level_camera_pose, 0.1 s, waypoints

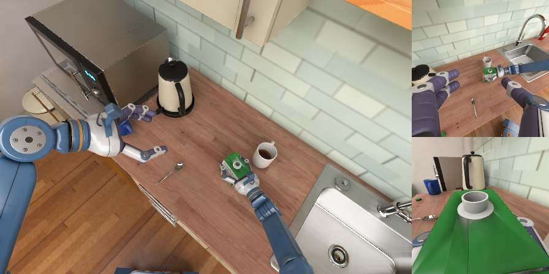R 152 820 347, -47 18 86, 87 -4 49, 40, tips 0 -37 144, 12 19 146, -12 22 147. L -90 459 261, 75 54 38, 42 7 -91, 75, tips 0 46 145, 12 -45 147, -12 -46 146. Camera 1830, 6 87 48, 100 -6 0
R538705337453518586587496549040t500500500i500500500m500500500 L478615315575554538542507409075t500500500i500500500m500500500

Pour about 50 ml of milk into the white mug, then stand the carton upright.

R550693337440523576578494563026t500521496i500482493m500479492 Lt500501500
